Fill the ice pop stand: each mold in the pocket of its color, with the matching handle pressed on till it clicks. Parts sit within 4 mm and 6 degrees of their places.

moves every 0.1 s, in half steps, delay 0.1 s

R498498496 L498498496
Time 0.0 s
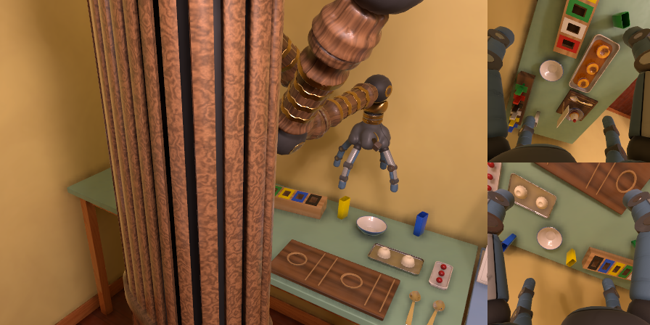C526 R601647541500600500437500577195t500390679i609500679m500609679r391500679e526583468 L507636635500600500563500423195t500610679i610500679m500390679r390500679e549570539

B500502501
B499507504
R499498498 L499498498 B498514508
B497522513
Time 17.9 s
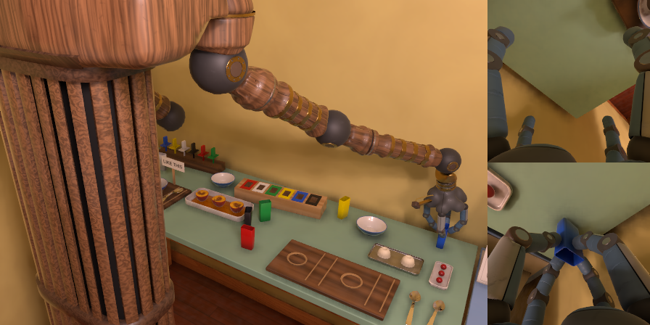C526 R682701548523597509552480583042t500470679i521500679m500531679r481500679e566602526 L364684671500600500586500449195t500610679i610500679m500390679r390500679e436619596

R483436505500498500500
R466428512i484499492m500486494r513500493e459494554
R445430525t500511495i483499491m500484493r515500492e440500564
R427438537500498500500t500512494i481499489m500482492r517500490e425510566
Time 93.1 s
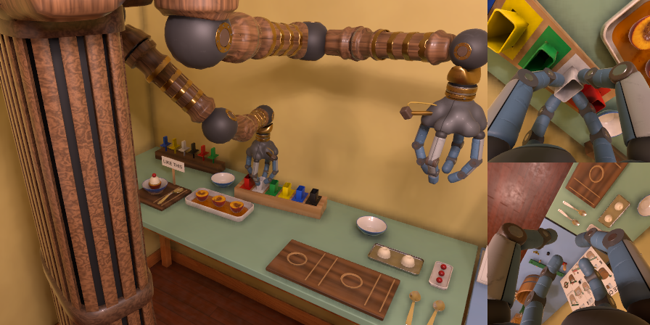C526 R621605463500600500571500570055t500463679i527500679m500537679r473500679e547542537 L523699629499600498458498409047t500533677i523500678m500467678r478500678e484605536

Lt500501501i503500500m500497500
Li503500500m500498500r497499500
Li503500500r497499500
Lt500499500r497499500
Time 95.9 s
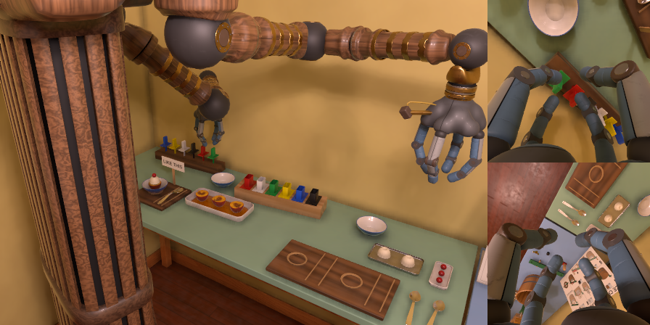C526 R620605464500600500571500570055t500463679i527500679m500537679r473500679e547542537 L460678687500600498454499411054t500537679i528500679m500463679r472500679e475602585

L422502569e460486577
L422504569e456484577
L424506566e453482576
L429510564504502498500e451482570
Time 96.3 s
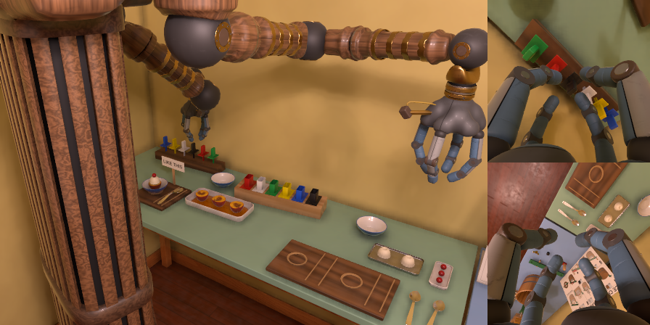C526 R620605464500600500571500570055t500463679i527500679m500537679r473500679e547542537 L442679703500600499454499411054t500537679i528500679m500463679r472500679e465598602

L435512557e449482565
L447512546e453484554
L460514534e461488542
L474516521
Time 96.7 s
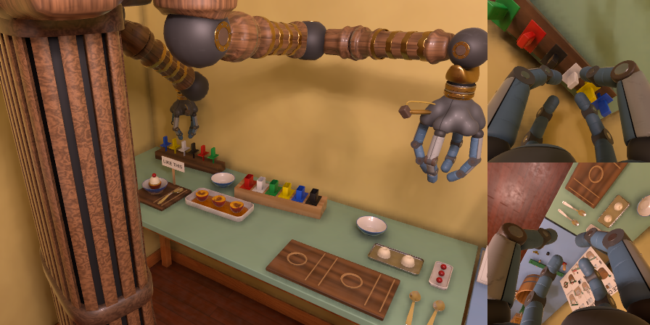C526 R620605464500600500571500570055t500463679i527500679m500537679r473500679e547542537 L430683714500600499453499412054t500537679i528500679m500463679r472500679e455595614

L488514512
L494506502
L499500498
hold
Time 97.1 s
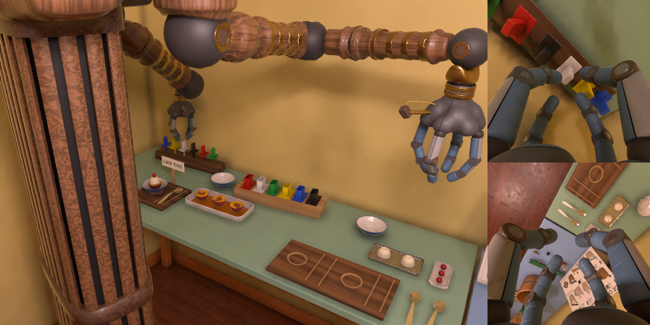C526 R620605464500600500571500570055t500463679i527500679m500537679r473500679e547542537 L428685716500600500453500412054t500537679i528500679m500463679r472500679e452595616

hold
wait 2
L500496496
L501496493
hold
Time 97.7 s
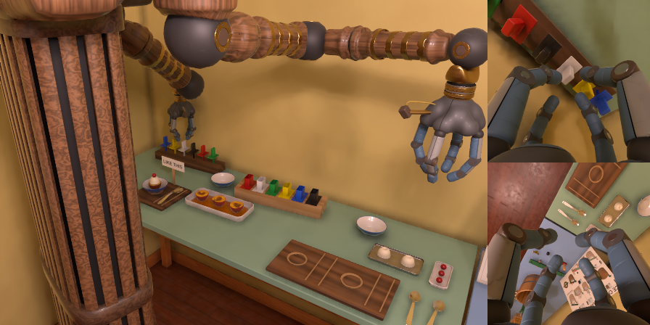C526 R620605464500600500571500570055t500463679i527500679m500537679r473500679e547542537 L428685716500600500453500412054t500537679i528500679m500463679r472500679e452595616

hold
hold
L501516497500502500500t500494500i496500500m500505500r504500500
L501534497t500489500m500511500
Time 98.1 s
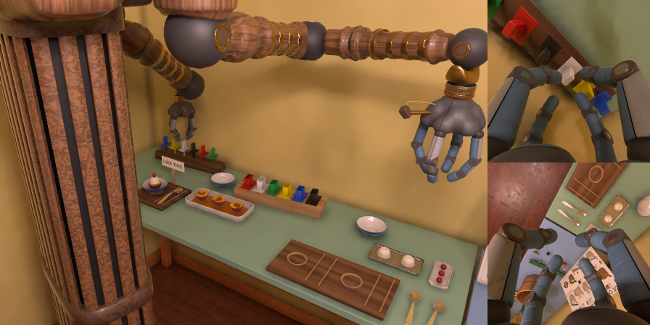C526 R620605464500600500571500570055t500463679i527500679m500537679r473500679e547542537 L428686716500600500453500412054t500537679i527500679m500463679r473500679e452595616

L500532496t500488500m500511500
L498520496t500498499i496500499m500502499r504500499
L498508496t500496497i491500496m500507496r509500496
L500500496t500498500i501500500m500504500r499500500
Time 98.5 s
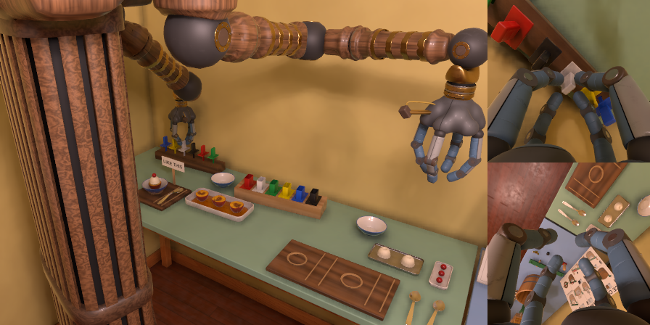C526 R620605464500600500571500570055t500463679i527500679m500537679r473500679e547542537 L428693716500600500452500412035t500526678i522500678m500472678r478500678e449596616

Lt500496499i497500498m500505499r503500498
Lt500493497i492500496m500509496r508500496
Lt500500501i501500502m500499501r499500502
Li501500503r499500503
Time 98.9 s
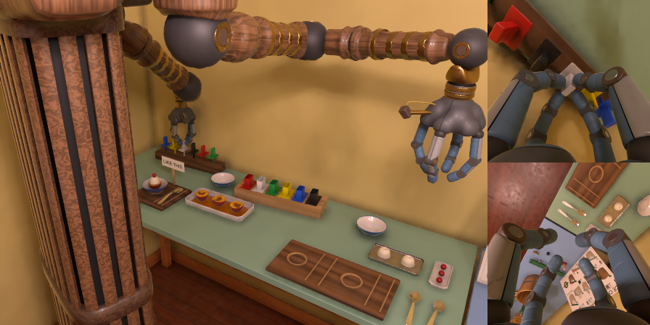C526 R620605464500600500571500570055t500463679i527500679m500537679r473500679e547542537 L429693715500600500452500412021t500521676i516500675m500480676r484500675e449597616

Lt500505502i507500503m500494503r498500503
Li504500501r503500501
Lr504500500
Lr505500500
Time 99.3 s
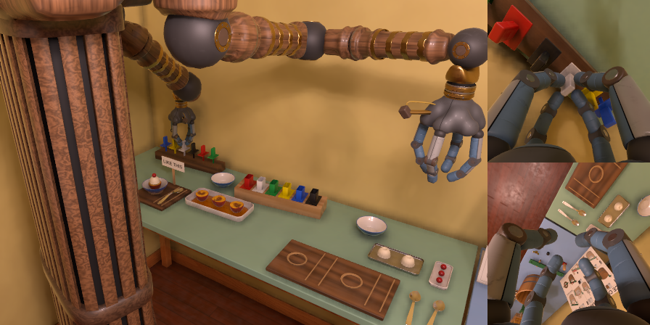C526 R620605464500600500571500570055t500463679i527500679m500537679r473500679e547542537 L429693715500600500452500412032t500526679i522500679m500474679r482500679e449597616

Lr505500500
Lr505500500
Lr505500500
Lr506500500
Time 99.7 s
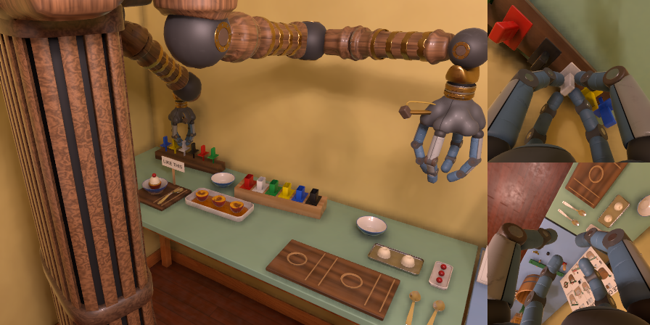C526 R620605464500600500571500570055t500463679i527500679m500537679r473500679e547542537 L429693715500600500452500412033t500526679i523500679m500473679r488500679e449597616

Li499500499m500501499r505500499
Lt500486493i480500489m500520490r519500487
Lt500474485i463500476m500537477r534500471
Lt500470479i455500464m500542467r542500458
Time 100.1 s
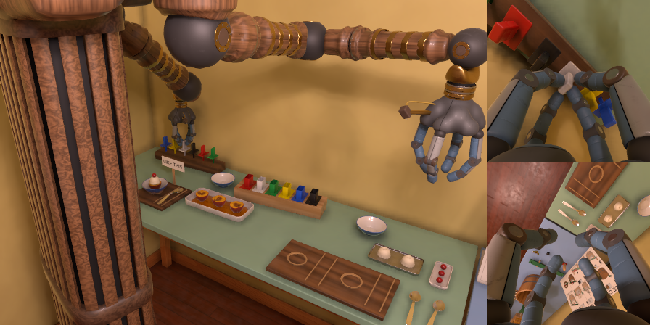C526 R620605464500600500571500570055t500463679i527500679m500537679r473500679e547542537 L429693715500600500452500412019t500519676i520500677m500481675r494501677e449597616

Lt500478485i462500471m500533476r536499467
Lt500478485i461500471r537499467
Li461500470m501534475
Lt500477484i460500469m501534474r538499465
hold
Lt500476484i459500468m501535473
Li458500467m501536472r539499463
Lt500475483i458500466r540499463
Li457500466m501537471r540499462
Lt500475482i457500465m501538470r541499461
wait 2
L500474496
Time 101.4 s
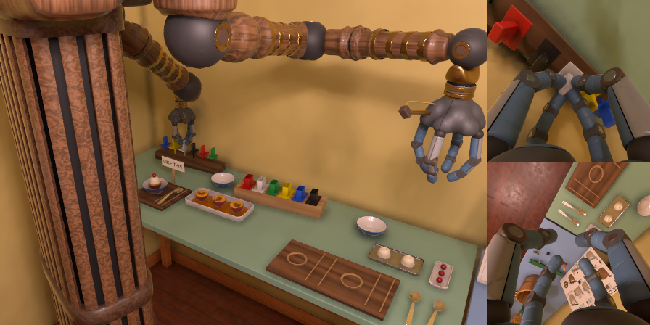C526 R620605464500600500571500570055t500463679i527500679m500537679r473500679e547542537 L429693715500600500452500412017t500518675i519500677m500482675r495501677e449597616

L500456496
L501448497
L498448496e517484504
L498448496e518482506
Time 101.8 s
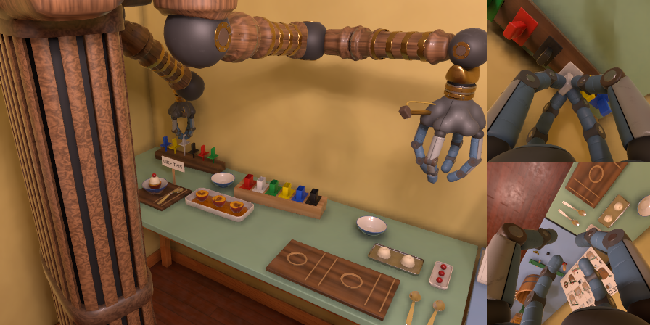C526 R620605464500600500571500570055t500463679i527500679m500537679r473500679e547542537 L429682715500600500452500412017t500518675i519500677m500482675r495501677e454595615

L500448496e517484504
L507436491e523484497
L516422482e532484489
L533418465e546488475
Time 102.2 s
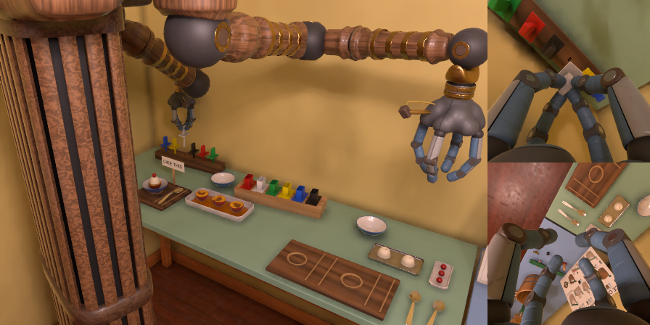C526 R620604464500600500571500570055t500463679i527500679m500537679r473500679e547542537 L431668714500600501452501412017t500518675i519500677m500482675r495501677e460592613

L552422448e555492460
L565434438498498501500e557496448
L569446432e554500443
L572458429498498501500t500475483i456500464m502538470r540499462e552502437
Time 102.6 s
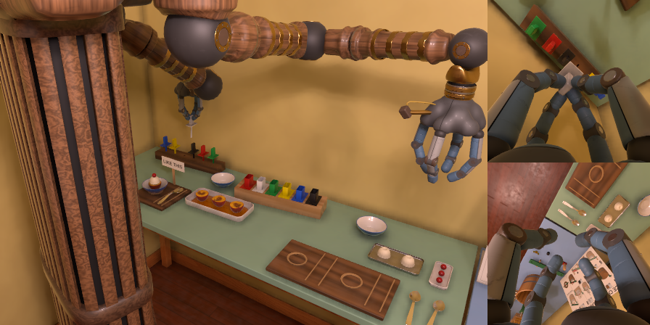C526 R620605464500600500571500570055t500463679i527500679m500537679r473500679e547542537 L444654701500600501453501412017t500518675i519500677m500482675r495501677e473592601

L575466426e548504433
L577472425498498501500e543504432
L577478425e541502431
L579484424e536500431
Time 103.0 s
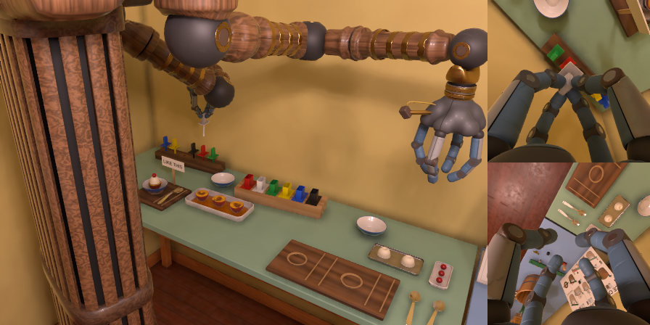C526 R620605464500600500571500570055t500463679i527500679m500537679r473500679e547542537 L461647685500600501454501411017t500518675i519500677m500482675r495500677e483594584

L579486424497498499500e544484430
L579490424e551472429
L581494423498498501500e541478427
L581498423e528490426
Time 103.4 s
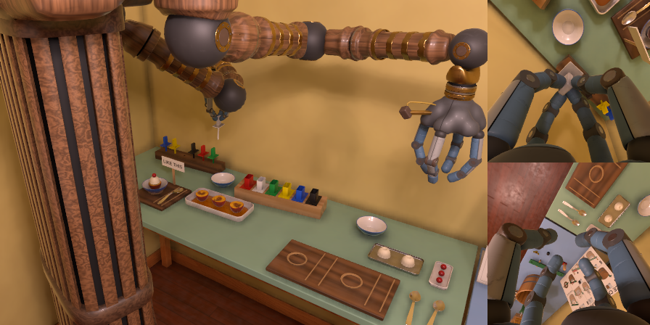C526 R621605464500600500571500570055t500463679i527500679m500537679r473500679e547542537 L479645669500600501455501411017t500518675i519500677m500482675r495500677e493591566

L577500425498498501500e520496429
L577504425e515496431
L578508427e511494433
L576514427497498499500e508494436
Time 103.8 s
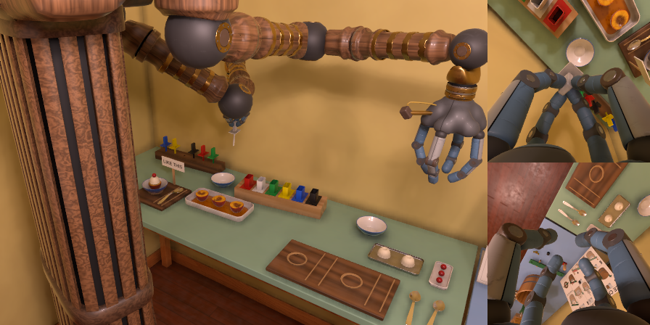C526 R621605463500600500571500570055t500463679i527500679m500537679r473500679e547542537 L497646652500600501456501410017t500518675i519500677m500482675r495500677e496590548

L576518427e505496439
L577524429e502498441
L571532432500498500500e497500447
L562544440e495502457
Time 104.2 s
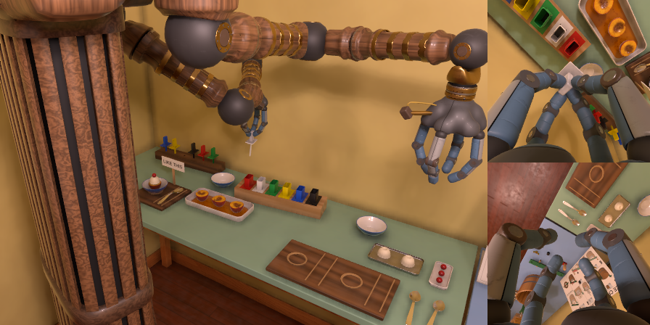C526 R621605463500600500571500570055t500463679i527500679m500537679r473500679e547542537 L515652636499600501458500409017t500518675i519500677m500482675r495500677e496590533

L551552451
L528556469
L512554486499500498500
L501542497i456500463r540498463
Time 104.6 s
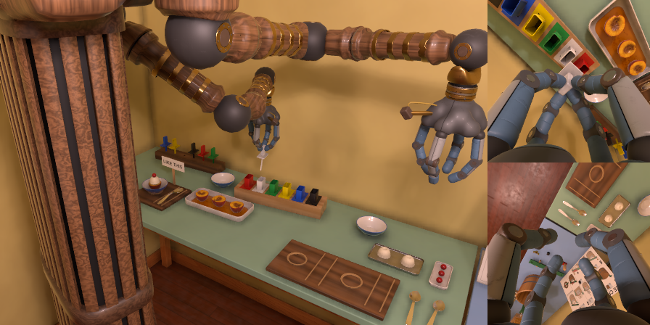C526 R621605463500600500571500570055t500463679i527500679m500537679r473500679e547542537 L523664628499600501458500409017t500518675i519500677m500482675r495500677e493593528

L498528501
L496514500
hold
hold
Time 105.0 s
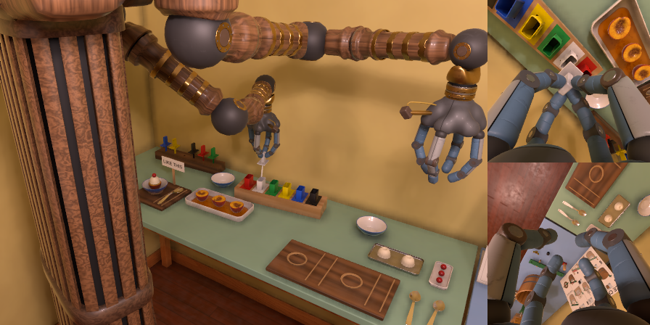C526 R621605463500600500571500570055t500463679i527500679m500537679r473500679e547542537 L523669628500600500458500409017t500518675i519500677m500482675r495500677e492595528

hold
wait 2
L494500502
L493500505
hold
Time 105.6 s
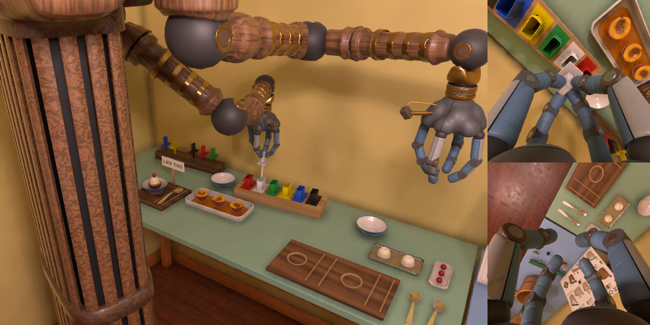C526 R621605463500600500571500570055t500463679i527500679m500537679r473500679e547542537 L523669629500600500458500409017t500518675i519500677m500482675r495500677e492595528

hold
hold
L500498500501500513500
L503496501504500524500
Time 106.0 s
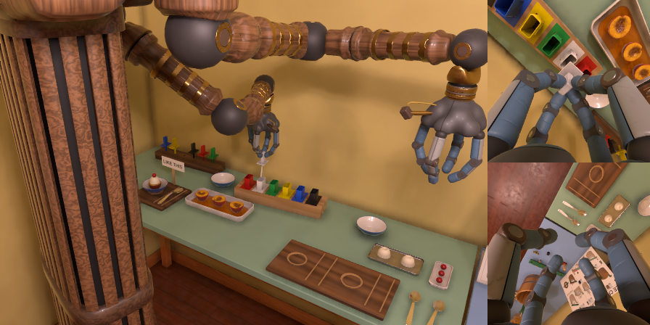C526 R621605463500600500571500570055t500463679i527500679m500537679r473500679e547542537 L523669629496600501458499409017t500518675i519500677m500482675r495500677e492595529

L501496502503500518500
hold
hold
hold
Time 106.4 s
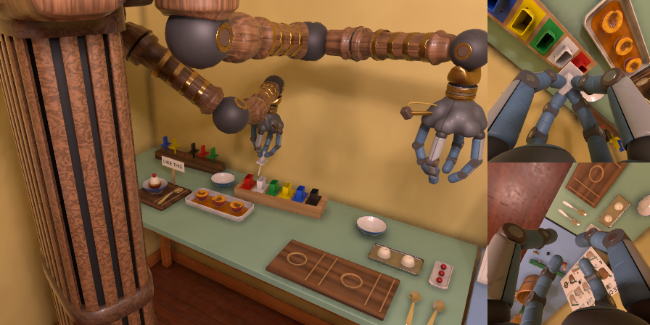C526 R621605463500600500571500570055t500463679i527500679m500537679r473500679e547542537 L523668629488599502458497409017t500518675i519500677m500482675r495500677e492595531

hold
L497500499
L497500497
hold
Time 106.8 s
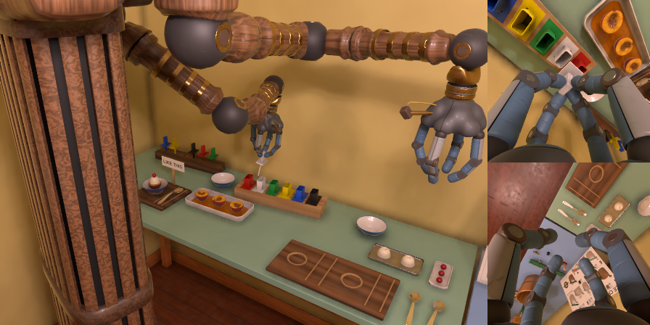C526 R621605463500600500571500570055t500463679i527500679m500537679r473500679e547542537 L523668629488599502458497409017t500518675i519500677m500482675r495500677e492595530

hold
hold
L498520501502500499500t500476483i455500462m503538469r539498463e500500506
L498542501e492510508
L496562500502502499500e488518512
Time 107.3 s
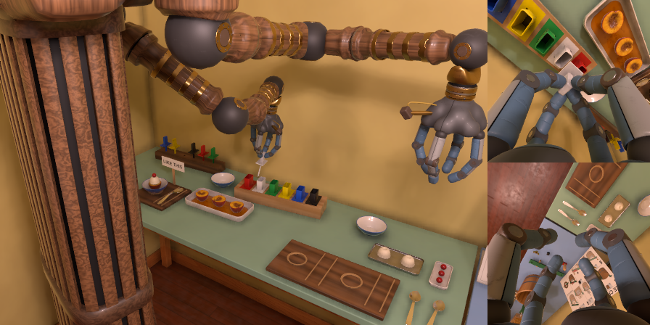C526 R621605463500600500571500570055t500463679i527500679m500537679r473500679e547542537 L523672629488599503458497409017t500518675i519500677m500482675r495500676e491596530

L496574500
L497560499
L497542499
L494544500t500475482i456500465m499537471r540500462
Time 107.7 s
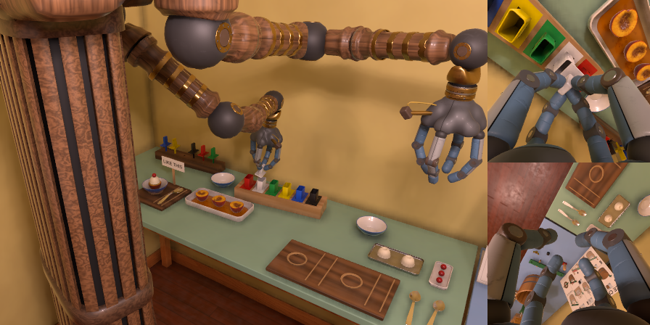C526 R621605463500600500571500570055t500463679i527500679m500537679r473500679e547542537 L523683629488599504457498410016t500518675i520500677m501482674r496500676e489599532

L490552502
L484562504t500476484i453499463m497536473r537499465
L485552506i449498461m497533475r535499468
L484532504i449498460
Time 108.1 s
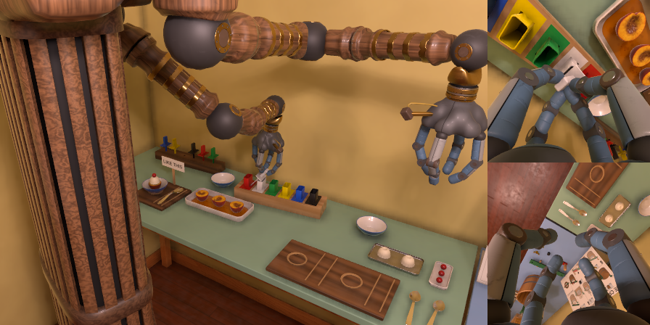C526 R621605463500600501571500570055t500463679i527500679m500537679r473500679e547542537 L525687628488599504457499410009t500514672i526502680m503486672r499500672e488600534

L483512505e501502502
L484508504498500501500
L484508502r534500467
hold
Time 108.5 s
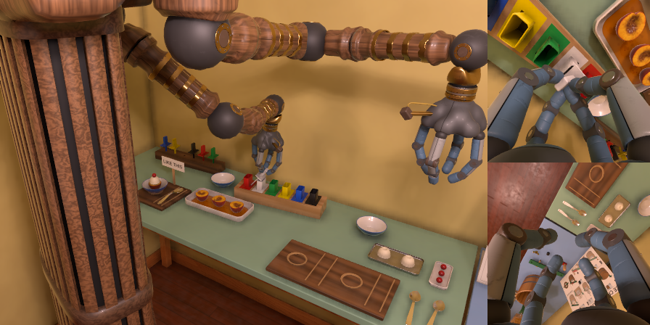C526 R621605464500600500571500570055t500463679i527500679m500537679r473500679e547542537 L525687629489599503458498409009t500514673i526502680m503486672r500501673e489600533

hold
L492502501
L498496501
L501492502
